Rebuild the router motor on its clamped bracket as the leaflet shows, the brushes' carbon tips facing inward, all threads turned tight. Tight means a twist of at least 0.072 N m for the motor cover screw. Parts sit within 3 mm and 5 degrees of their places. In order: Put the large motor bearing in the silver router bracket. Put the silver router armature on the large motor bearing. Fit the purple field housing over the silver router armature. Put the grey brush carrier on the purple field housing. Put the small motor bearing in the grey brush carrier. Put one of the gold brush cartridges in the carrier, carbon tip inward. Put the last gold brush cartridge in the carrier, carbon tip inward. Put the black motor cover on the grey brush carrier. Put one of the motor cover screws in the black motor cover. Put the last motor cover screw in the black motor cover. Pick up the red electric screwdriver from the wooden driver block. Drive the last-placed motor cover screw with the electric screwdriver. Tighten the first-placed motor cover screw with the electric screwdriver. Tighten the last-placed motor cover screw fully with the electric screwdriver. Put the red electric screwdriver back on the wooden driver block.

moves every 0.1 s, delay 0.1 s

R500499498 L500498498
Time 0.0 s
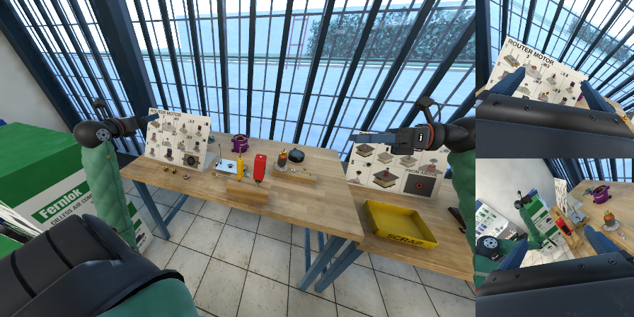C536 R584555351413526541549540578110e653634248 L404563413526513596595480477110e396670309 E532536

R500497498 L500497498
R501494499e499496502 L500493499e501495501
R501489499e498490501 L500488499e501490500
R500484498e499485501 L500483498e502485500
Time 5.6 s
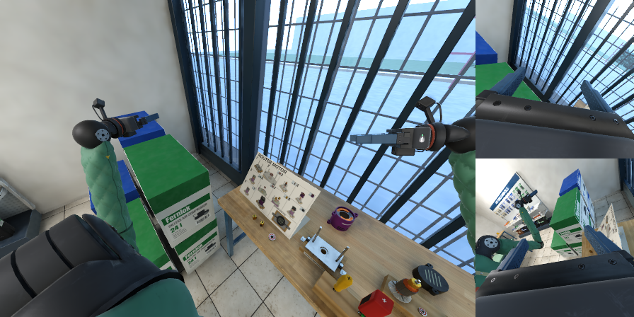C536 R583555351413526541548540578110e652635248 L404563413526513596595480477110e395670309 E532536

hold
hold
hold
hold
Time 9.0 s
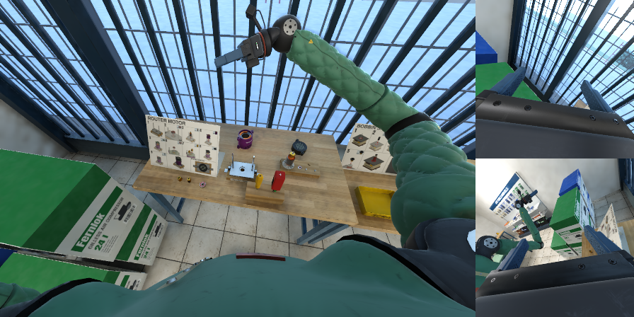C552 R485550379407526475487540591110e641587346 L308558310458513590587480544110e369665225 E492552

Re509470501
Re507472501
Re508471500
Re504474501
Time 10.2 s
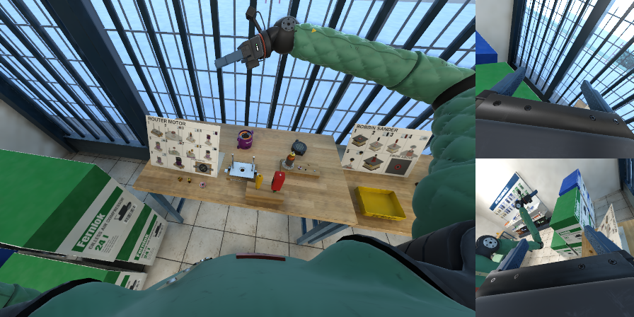C552 R485551379407526475487540591110e651555345 L308559310458513590587480544110e370665224 E492552

hold
R504499499501502499500 L505498500499503500500
R509500500503505498500 L511500502497506500500
R519509500504508496500 L522508506495509499500
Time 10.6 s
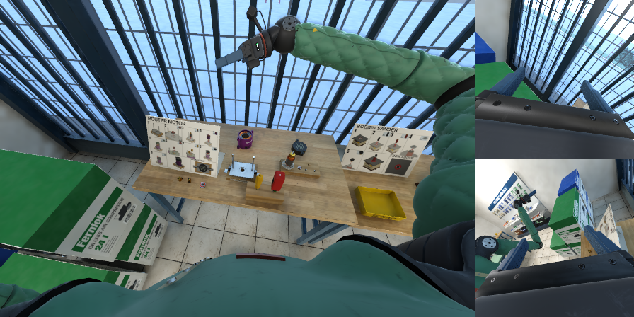C552 R486551379407528477489539591110e652555344 L309559310461514591589480542110e369665224 E492552

R529521500504510494460 L534517510494512499500
R537531501505512493460e529490471 L543525513493514500500
R539535502505512493460e528492469 L546529514493514500460
R539538502504511493500e526496469 L546533515493514500460
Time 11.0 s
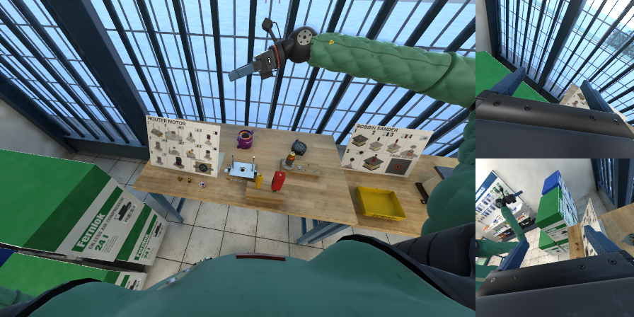C552 R498561380407537494507533594110e662550334 L324568316477523595595483527110e371666219 E492552

R537538502503510493500e523499471 L544534515494513500460
R536539502503510493460e522501471 L543535514494512500464
R536539501503510493471e519501472 L543535514494512501500
R536539500503509493500e516501474 L542535513494512501500
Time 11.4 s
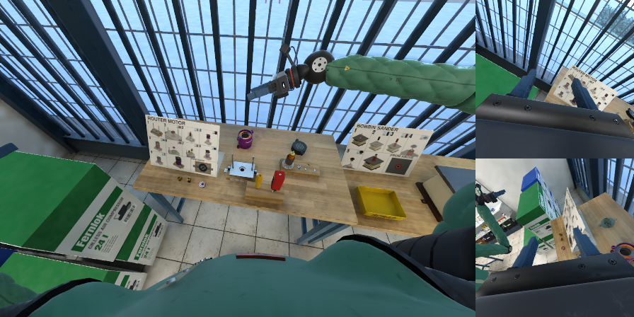C552 R514578382411545510525527593070e673549319 L343583323494532595598485511062e379670213 E492552

R536539500502509493500e515503475 L542535512494512501500
R536540501502510493500 L542536512495512501500
R535540501502510493500 L541536513495512501500
R535540500501509493500 L541536513495511502500e515504492
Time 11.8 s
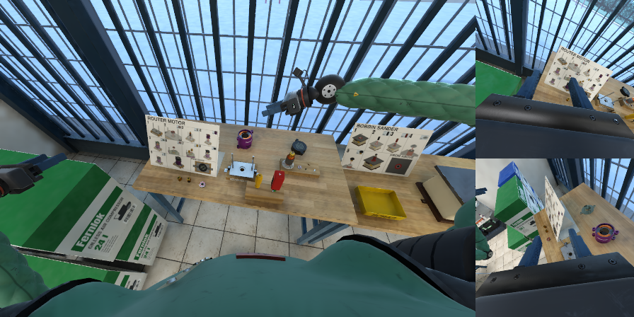C552 R529596382419553524540521589054e680550306 L361598329510539591599487494057e387673206 E492552

R534540500501509493500 L540535512495511502500e514504493
R534540501501510493500 L540537512495511502500e512503493
R534539500501509493500 L539536511495511502500e509502494
R535541499500509493500 L539537511495511503500e508502496
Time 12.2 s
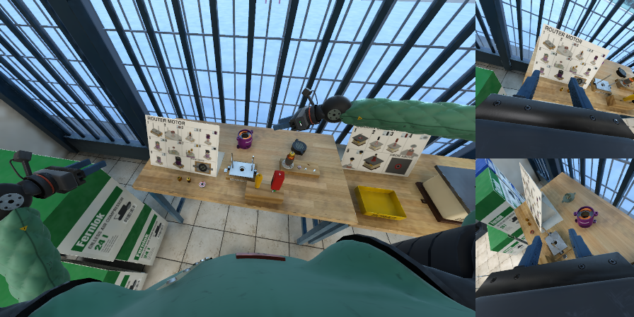C552 R544614383428560536554515583054e685552296 L379614335523547585597490479057e394675202 E492552

R535541500500510493500 L539537511495511503500e507502498
R534541500500510492500 L539537512495511503500e506502500
R533541500500510492500 L539537512496511503500e505502502
R533542500499510493500 L539537511496511503500e504502503
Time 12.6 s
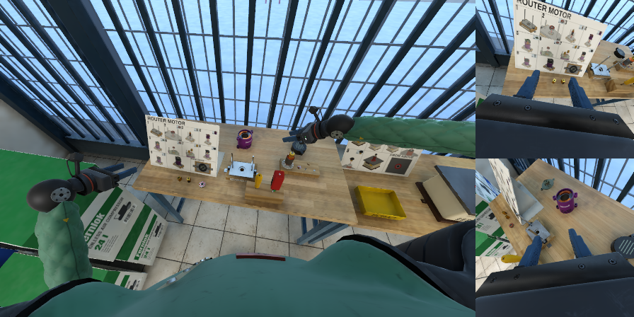C552 R560632384441567545566508574054e688555288 L396631341534554577593493465057e397676200 E492552

R532542499499510493500 L539538511495511503500e503502505
R529537499499510493500 L539537511496511503500e503502507
R524532500498509493500 L538538511496511504500e503503509
R515524499498507495500 L537537510496511504500e502503512
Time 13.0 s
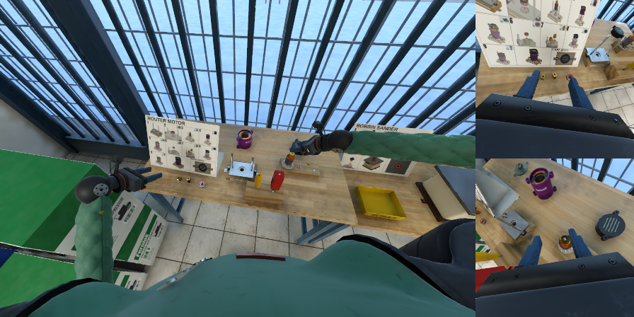C552 R573650384455573551577503564054e688557285 L414648346543561567586495450057e399676200 E492552

R507514499499505497500 L536536510497511504500e501503513
R503506499500503498500 L535537510497511504500e501503515
R500501499 L537539510496512504500e501503518
L535538510497512505500e501503519
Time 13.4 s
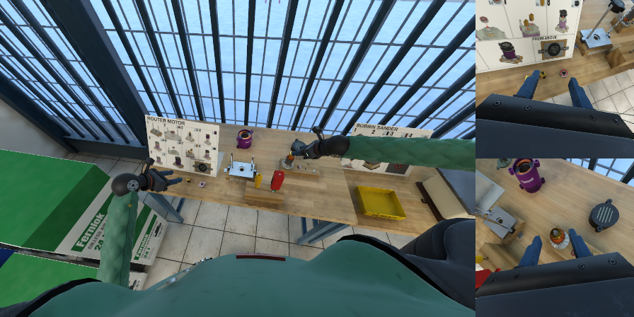C552 R577656384461575553581500559054e688559286 L430664351549567556577497437057e400678204 E492552

L534539510497512505500e501504521
L530537508497511505500e500503521
L525532506498510505500e499502519
L516523503498509504500e497501515
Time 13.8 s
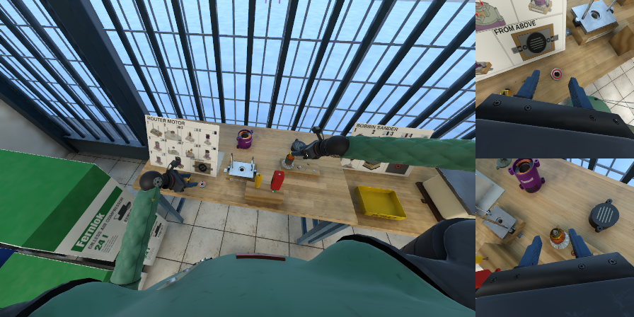C552 R576656384461575553581500559054e688559286 L443680355552572545567499425057e400679211 E492552

L508515500499507502500
L501506499500503501500
L500501499
hold
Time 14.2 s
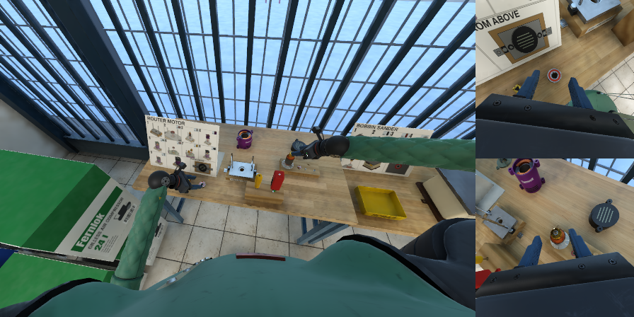C552 R576656384461575553581500559054e688559286 L448687356553575539559500419057e399679214 E492552

hold
L499499499
hold
R498497498
L498498498
R498497498
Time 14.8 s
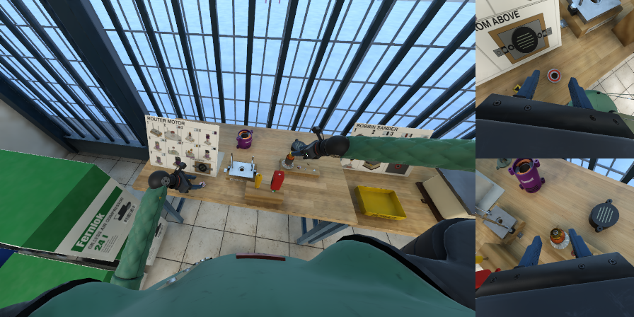C552 R576656384461575553581500559054e688559286 L448687356553575539559500419057e399679215 E492552

hold
L499499499
hold
L501501500
L505505502
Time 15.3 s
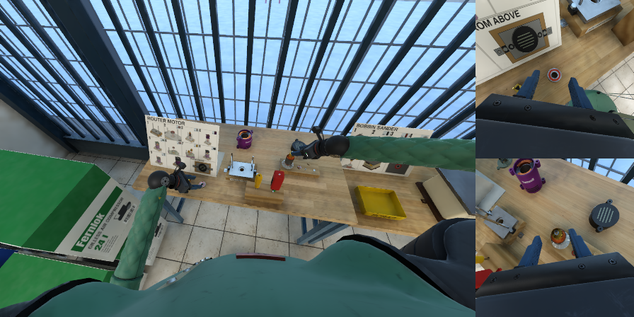C552 R576656384461575553581500559054e688559286 L447687356553575539559500419057e399679214 E492552

L508511504
L509516505
L508516504
L506513503e510503505
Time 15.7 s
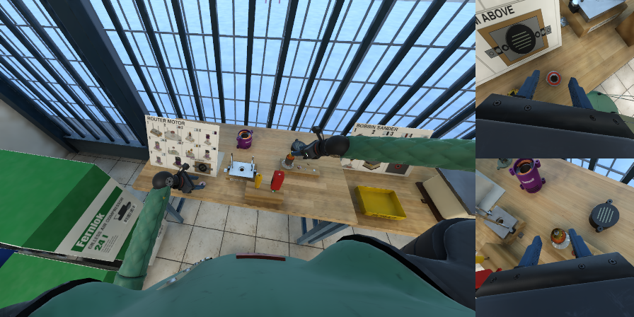C552 R576656384461575553581500559054e688559286 L451692358553575539559500419057e401679215 E492552

L503510501
L501504500
hold
L499499499500500500460
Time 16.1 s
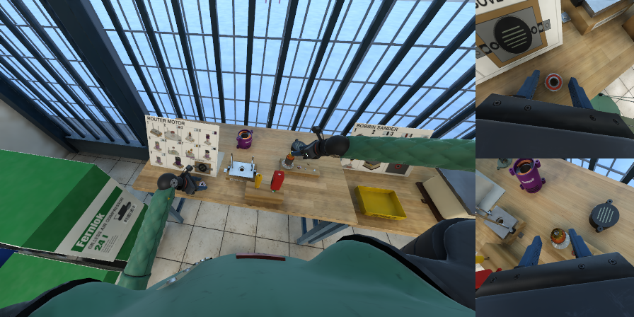C552 R576656384461575553581500559054e688559286 L453697359553575539559500419057e403680216 E492552

L499499499500500500460
L499499499500500500460
L499499499500500500460
L499499499500500500490
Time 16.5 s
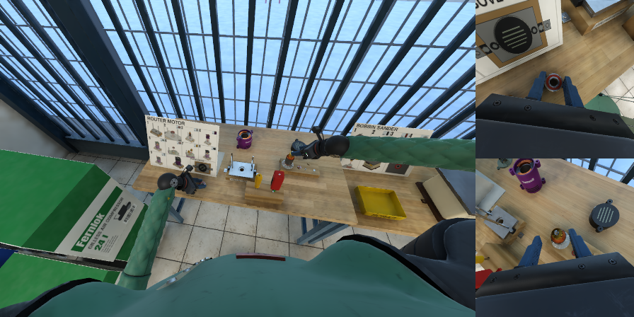C552 R576656384461575553581500559054e688559286 L453697359553576539559500419034e403680216 E492552

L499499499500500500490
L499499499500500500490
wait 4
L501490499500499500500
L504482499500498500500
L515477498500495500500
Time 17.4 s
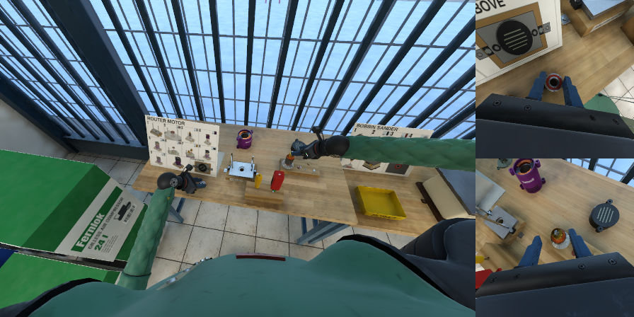C552 R576656384461575553581500559054e688559286 L453694359552576539560500420033e403680216 E492552

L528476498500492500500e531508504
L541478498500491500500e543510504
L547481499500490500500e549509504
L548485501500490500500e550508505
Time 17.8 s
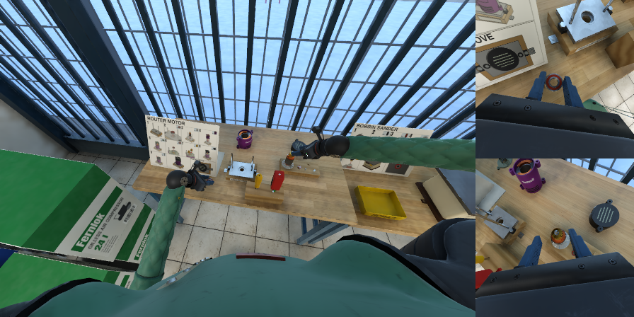C552 R576656384461575553581500559054e688559286 L467685359547576545569500427033e414683217 E492552

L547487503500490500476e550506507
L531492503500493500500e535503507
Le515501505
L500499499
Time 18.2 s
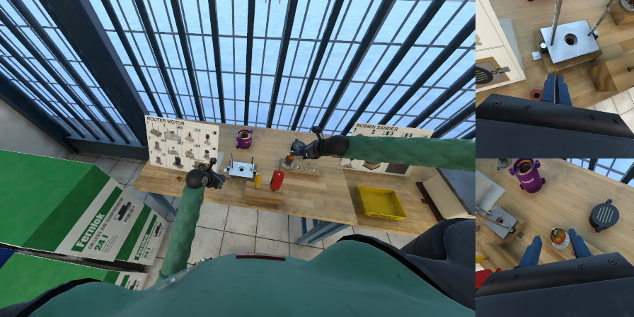C552 R575656384461575553581500559054e687559287 L482681360541576550577500436000e432685218 E492552

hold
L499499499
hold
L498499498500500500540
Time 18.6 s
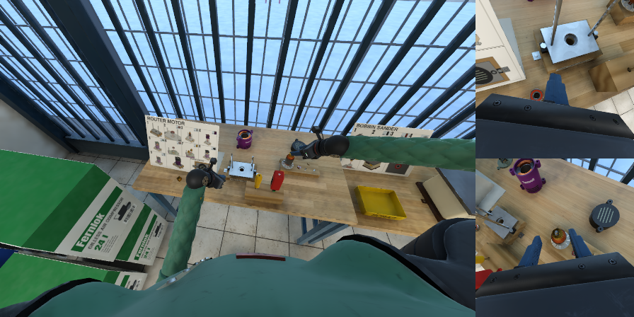C552 R576656384461575553581500559054e687559287 L483681360542576550577500436000e433685218 E492552

L490499496500501500540
L481501494500503500540
L473507491501504499540
L471511491501504499522e476497490
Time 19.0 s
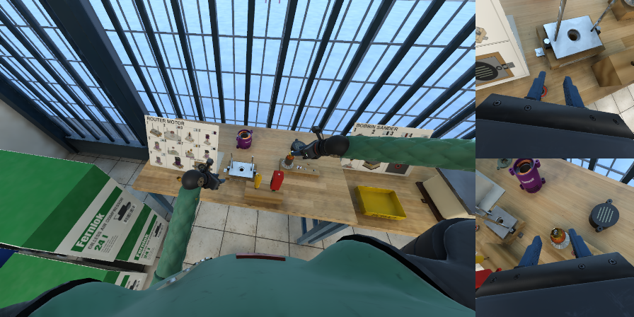C552 R575656384461575553581500559054e687559286 L477682359543576549575500434047e429685217 E492552

L477511492500503500500e483497493
L486508495500502500500e489498497
R500499499 L494504497e495500500
Le500501503
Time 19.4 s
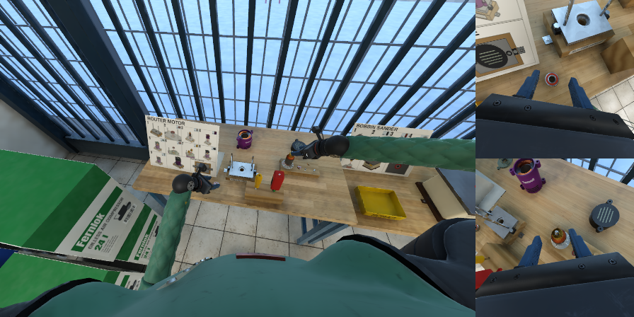C552 R576656384461575553581500559054e688559287 L469687356545575548572500431058e421683212 E492552

hold
hold
L500505501
L502512503
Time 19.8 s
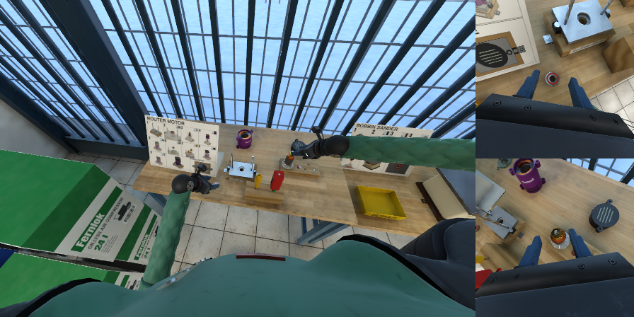C552 R576656384461575553581500559054e687559287 L469687356545575548572500431058e420683212 E492552

L504516504500501500500
L505516504
L504513503
L502510502e507501503
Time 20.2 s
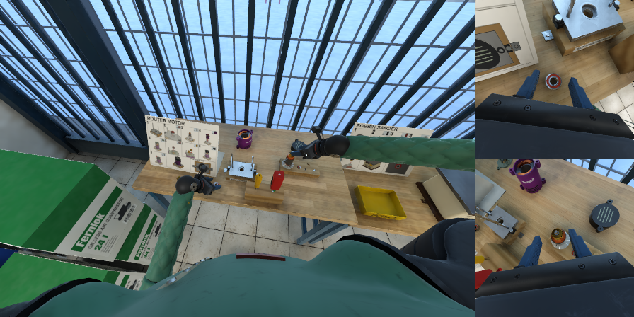C552 R576656384461575553581500559054e687559287 L471694358546576547572500430058e420683213 E492552

L501505501
hold
hold
L499498499500500500460
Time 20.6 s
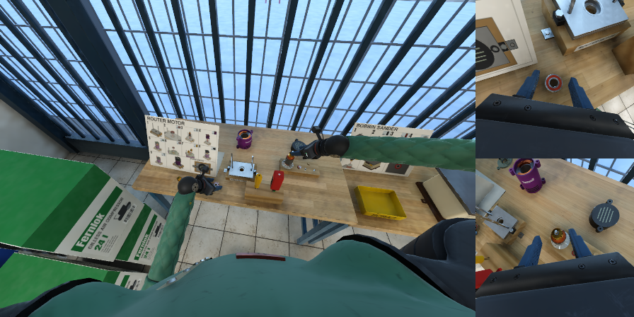C552 R576656384461575553581500559054e687559287 L472696359546576547572500430058e422684213 E492552

L499499499500500500460
L499499499500500500460
L499499499501500500465
hold
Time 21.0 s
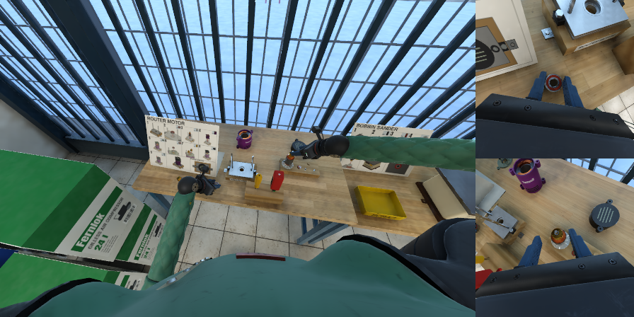C552 R576656384461575553581500559054e687559287 L472696359545576547572500430033e422684213 E492552

hold
L500490500
L500480501
L501468506500499500500
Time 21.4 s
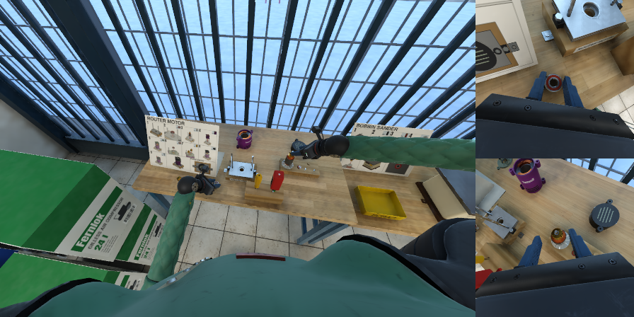C552 R576656384461575553581500559054e687559287 L472694359545575548572501430033e422684213 E492552

L503460510e509503527
L506452513500499500500e512503535
L508449515500498500500e513502540
L511448517500498500500e515501545
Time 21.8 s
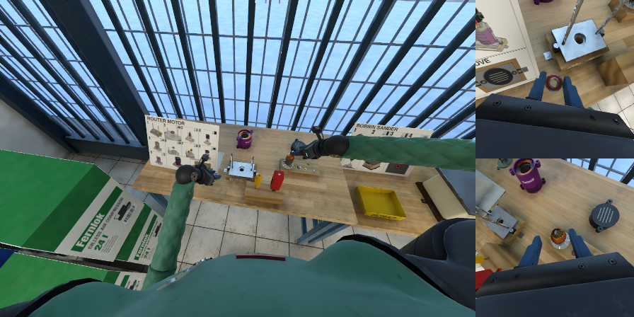C552 R576656384461575553581500559054e687559287 L474676364544575548573501432033e424684222 E492552

L513449517500497500500e518500547
L516451518500497500500e516498550
L520454519500497499500e495493555
L526456521500496499500e474487563
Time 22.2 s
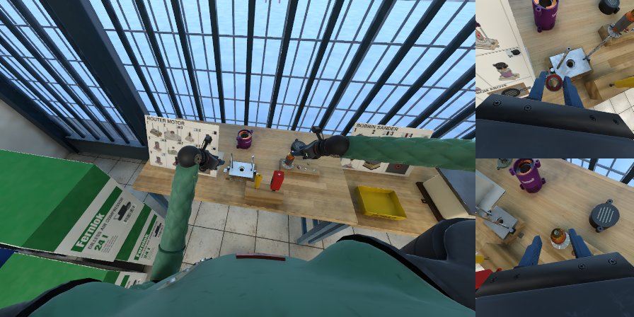C552 R576656383461575553581500559054e687559286 L480655372543575550576500435033e430684240 E492552

L528463522500495500500e468483565
L532474521501494500500e476482559
L534487518501494500500e483483548
L532506512500495499500e491489528
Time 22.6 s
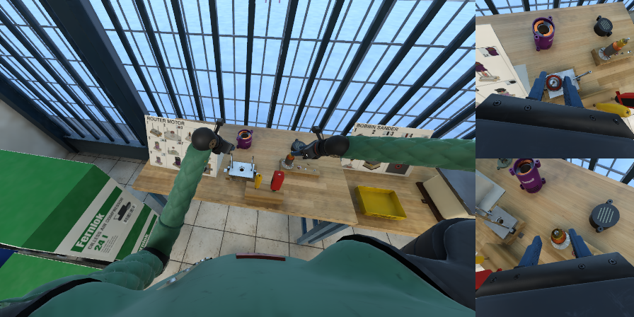C552 R576656383461575553581500559054e688559286 L494643381538576553581501442033e419678265 E492552

L528522507500495499500e494494513
L522537501501495499500e481495506
L517546497501496500500e456485513
L510552493e439474521
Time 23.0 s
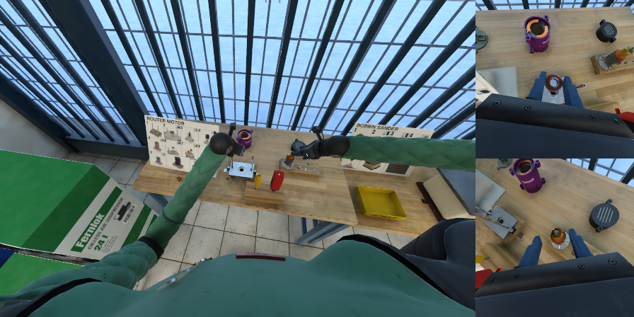C552 R575655383461575553581500559054e687559286 L505654384534575557586501448033e413674273 E492552

L504551492500499499500e435465530
L501544491e445463533
L500535492e454458539
L499528492499500500500e461453544
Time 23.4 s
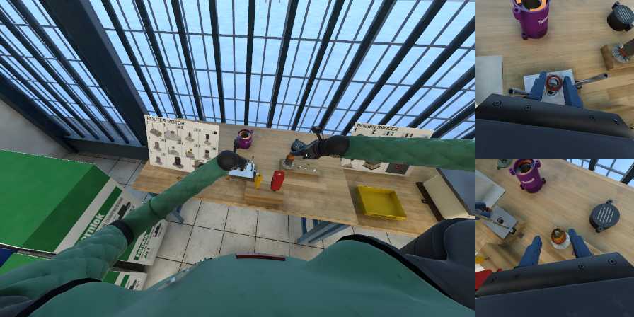C552 R576655383461575553581500559054e688559285 L508674381532575558587501450033e388661283 E492552

L498522493e469450547
L498515495e479456540
L497507497e490474524
Le498491510
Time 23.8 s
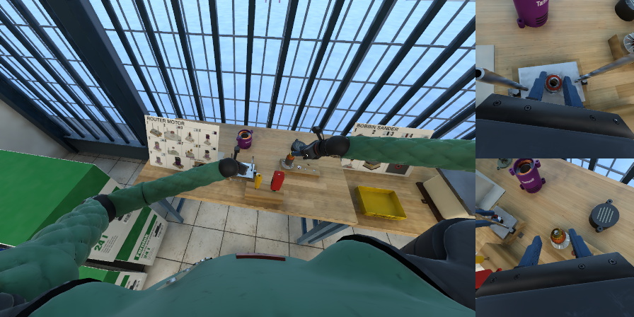C552 R576656383461575553581500559054e688559285 L508683379532575558587501450033e373642300 E492552

hold
hold
hold
hold
L501499499
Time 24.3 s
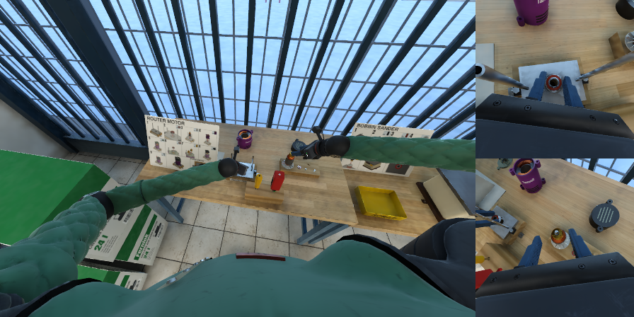C552 R576655383461575553581500559054e688559285 L508683379532575557587501450033e372640302 E492552

hold
L500498499500499500500e503498504
L499498499e502498504
hold
